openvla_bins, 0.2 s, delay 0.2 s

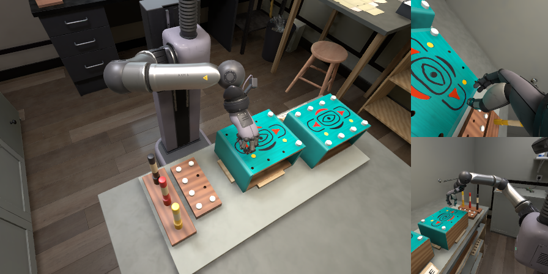R 110 19 641, -5 59 80, 50 71 -49, 24, tips 12 21 105, 20 57 105, 5 58 106, -8 34 55. Base. Camera 708, 4 -60 -80

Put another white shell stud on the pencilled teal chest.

109 151 117 128 128 128 76 128 128 128 128 128 128 128 128 128 128 128 128 128 128 128
